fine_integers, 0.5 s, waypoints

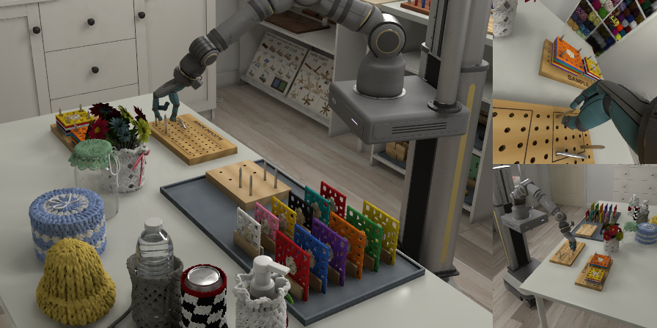R 667 -47 69, 0 0 -100, 95 -30 0, 10, tips 13 23 105, 13 55 105, 5 36 62. Base. Camera 904 1726 828, -23 -86 -45, -97 25 1
66680,-4686,6901,25368,18519,11,1018,1253,2307,10472,1290,5529,10502,535,3640,6223,0,0,0

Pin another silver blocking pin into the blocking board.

65599,-2860,10901,25325,18618,58,985,1269,2350,10475,1272,5539,10597,532,3636,6229,0,0,0
